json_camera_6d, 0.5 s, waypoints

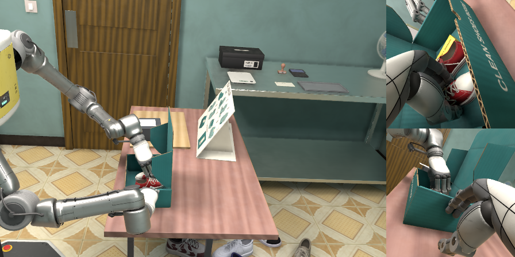R -182 283 1347, -13 48 87, 29 -82 50, 49, tips 13 18 134, 25 83 135, 6 84 135, -12 85 132. L -186 198 1569, 27 79 55, -38 -44 81, 31, tips 14 -26 134, 25 -75 136, 7 -72 136, -12 -70 131. Base. Camera 922, 8 -89 -45
{"right": {"position": [-0.182, 0.283, 1.347], "rotation": [-0.948, -0.317, 0.029, 0.289, -0.818, 0.497], "gripper": 0.049, "thumb": [0.013, 0.018, 0.134], "index": [0.025, 0.083, 0.135], "middle": [0.006, 0.084, 0.135], "ring": [-0.012, 0.085, 0.132]}, "left": {"position": [-0.186, 0.198, 1.569], "rotation": [-0.886, 0.427, -0.180, -0.379, -0.442, 0.813], "gripper": 0.031, "thumb": [0.014, -0.026, 0.134], "index": [0.025, -0.075, 0.136], "middle": [0.007, -0.072, 0.136], "ring": [-0.012, -0.070, 0.131]}, "base": [0.000, 0.000, 0.000]}

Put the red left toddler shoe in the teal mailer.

{"right": {"position": [-0.181, 0.283, 1.347], "rotation": [-0.948, -0.317, 0.029, 0.289, -0.818, 0.497], "gripper": 0.049, "thumb": [0.013, 0.018, 0.134], "index": [0.025, 0.084, 0.135], "middle": [0.006, 0.084, 0.135], "ring": [-0.012, 0.085, 0.132]}, "left": {"position": [-0.186, 0.198, 1.569], "rotation": [-0.886, 0.427, -0.180, -0.379, -0.443, 0.813], "gripper": 0.041, "thumb": [0.013, -0.022, 0.134], "index": [0.025, -0.079, 0.135], "middle": [0.007, -0.079, 0.135], "ring": [-0.012, -0.078, 0.131]}, "base": [0.000, 0.000, 0.000]}
